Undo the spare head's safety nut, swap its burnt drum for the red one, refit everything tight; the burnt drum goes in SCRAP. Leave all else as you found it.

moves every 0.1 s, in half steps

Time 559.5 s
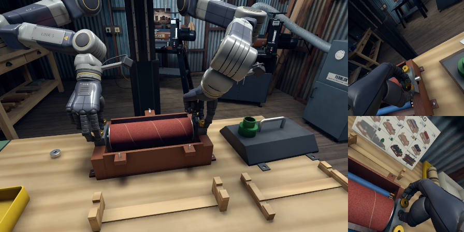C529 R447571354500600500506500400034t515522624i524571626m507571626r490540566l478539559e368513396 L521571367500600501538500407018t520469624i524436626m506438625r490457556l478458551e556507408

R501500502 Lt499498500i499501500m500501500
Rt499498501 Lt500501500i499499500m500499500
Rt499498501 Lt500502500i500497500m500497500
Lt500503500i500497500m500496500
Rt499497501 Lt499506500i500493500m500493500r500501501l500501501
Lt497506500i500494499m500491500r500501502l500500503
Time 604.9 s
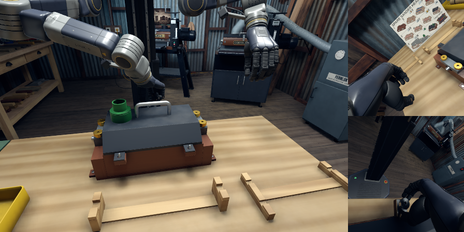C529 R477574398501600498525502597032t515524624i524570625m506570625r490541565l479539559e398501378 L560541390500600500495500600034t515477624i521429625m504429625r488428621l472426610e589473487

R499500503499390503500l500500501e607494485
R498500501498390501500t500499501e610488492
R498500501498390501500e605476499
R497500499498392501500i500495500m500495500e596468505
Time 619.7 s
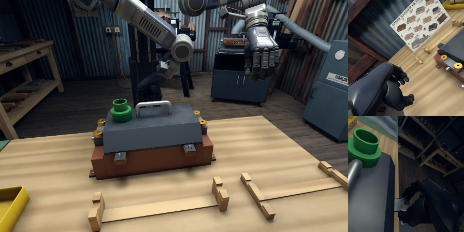C529 R478574398501600499402501521033t514522624i524570626m506570626r490540566l479539559e446477383 L560541390500600500495500600034t515477624i521429625m504429625r488428621l472426610e590473487

R497498503498468501500
R498500501500494500500t501505500i500493500m500494500
R498500501t500504500i500499499m500500499
Rt500503499i499495498m500497498
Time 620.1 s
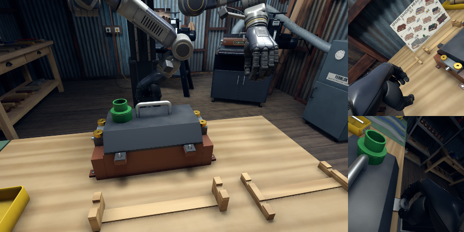C529 R478574398501600499401501514025t515526625i524566626m506567626r490540566l479539559e447476384 L560541390500600499495501600034t515477624i521429625m504429625r488428621l472426610e590473487

Rt501510498i499492498m500494498r500501498l500501499
Rt502515496i499489497m499490497r500500497l500500497
R499500503500512500500t502516495i499489497r500500497
R501500502500534500500i498489497r500500497l501500497
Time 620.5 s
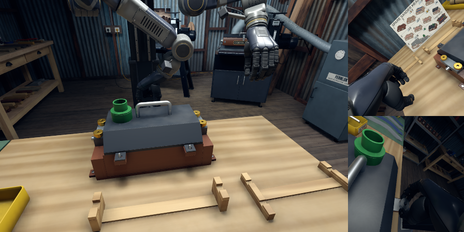C529 R478574398500600499402501521022t515528624i525564626m506565625r490540563l479539556e447477383 L560541390500600499495501600034t515477624i521429625m504429625r488428621l472426610e590473487

R498498501499560498500m500492497r500500497
R498500501499586498500r500500497l501501498
R498500501499602498500r500500497l500500498
R498498501499606498500e431502478
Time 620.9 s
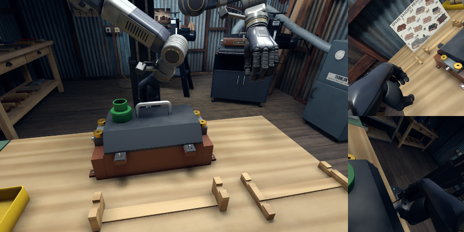C529 R478574398500600498436501577022t514528624i524564626m506565625r490540559l479539554e438480379 L560541390500600499495501600034t515477624i521429625m504429625r488428621l472426610e590473487

R498500501499606498500r500501497l500501498
R498500501499600498500
R497500499498594496500
R496500500498586496500r499501499l500501499
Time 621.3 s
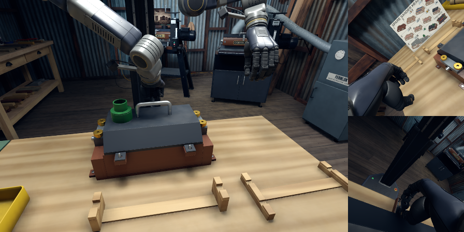C529 R477574398499600498505502600022t514528624i524564626m506565625r491541557l479541552e421478376 L560541390500600499495501600034t515477624i521429625m504429625r488428621l472426610e589474487

R496498500499576498500
R496500500499568498500
R497500499499564498500r500501499l500501499
R496498502499560498500
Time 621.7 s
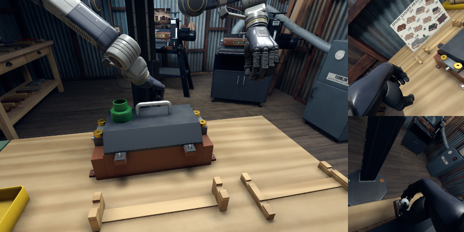C529 R477574398499600499555502584022t514528624i524564626m506565625r490542556l478542551e408475377 L560541390500600499495501600034t515477624i521429625m504429625r488428621l472426610e589474487

R496500502499556498500
R496500502499556498500
R496498502497556499500
R496498502497556499500
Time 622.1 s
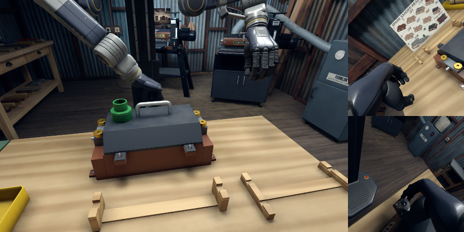C529 R477574398499600499585502553022t512528624i525564626m506565625r490542556l478542551e402470379 L560541390500600499495501600034t515477624i521429625m504429625r488428621l472426610e589474487

R497500499499556498500
R499498498499558498500t507516496r500501500
R498498496497558499500
R498500501498556501500
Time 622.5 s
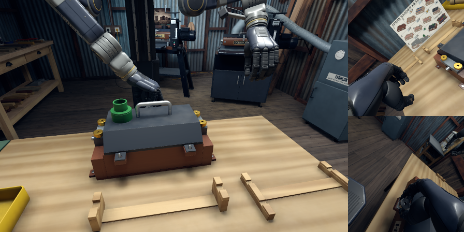C529 R477574398499600499599501512021t515528624i525564626m506565625r490543556l478542551e405462380 L560541390500600500495500600034t515477624i521429625m504429625r488428621l472426610e590474487

R498500501498556501500
R497498503499558498500e541484503
R497498503499554498500e523504496
R496500502498544501500e515514493
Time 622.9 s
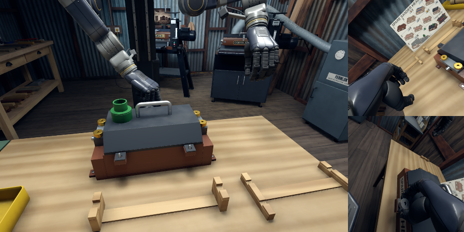C529 R477574398500600500596500471021t515528624i524564626m506565625r490543556l478542551e413459381 L560541390500600500495500600034t515477624i521429625m504429625r488428621l472426610e590473487

R496500502498534501500
R497498503500524500500e502514495
R497498503500516500500t501509498i499494498m500495498
R496500502t500501500i500499500m500499500e492512497
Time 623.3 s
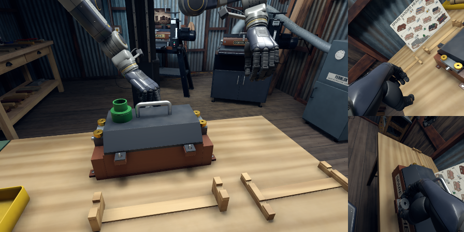C529 R477574398499600500590501455022t515528624i525565626m506565626r490543556l478542551e414462380 L560541390500600500495500600034t515477624i521429625m504429625r488428621l472426610e590473487

Rt500499500i500501500m500501500e488510497
Rt500497500i500503500m500503500
Rt500496500i499503500m500503500
Ri499503500m500503500
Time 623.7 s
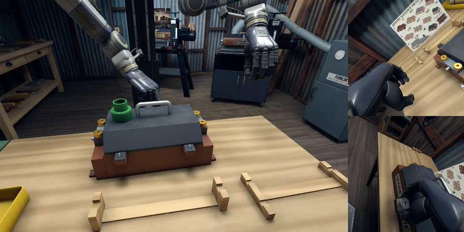C529 R477574398499600500590501456029t515524624i525568626m506568626r490543556l478542551e413463379 L560541390500600499495501600034t515477624i521429625m504429625r488428621l472426610e590473487

Rt500499500m500503500
Rm500503500
hold
Rm500502500
R498500501500488500500m500502500e487500499
R498500501500460500500e463500501
